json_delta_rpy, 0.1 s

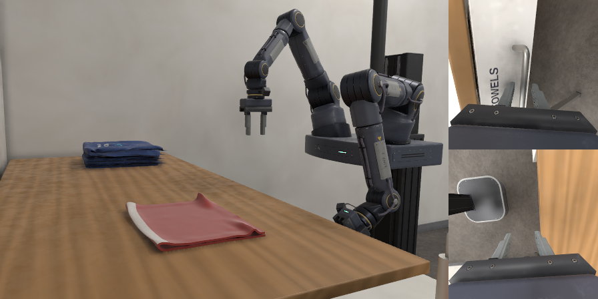R 455 -94 982, -1 0 -100, 100 -1 -1, 49. L 496 378 697, 82 -1 -57, -57 0 -82, 36. Base. Camera 1153 1146 1086, -42 -90 -12, -91 42 1

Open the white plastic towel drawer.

{}
